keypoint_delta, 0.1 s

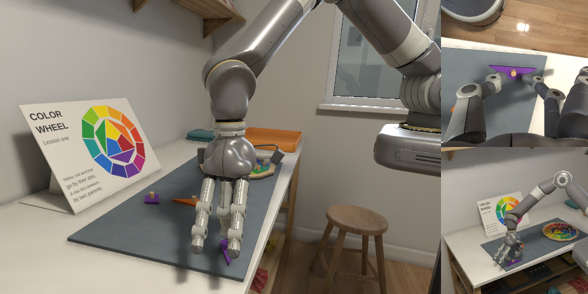R 33 276 521, 7 100 -6, -26 -4 -97, 30, tips 0 -28 176, 30 125 157, 0 26 179, -30 125 157. Camera 341, 1 23 97, 100 -4 0

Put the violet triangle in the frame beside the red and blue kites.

R500511500497500490502501510t500504500i500500500m500494500r500500500
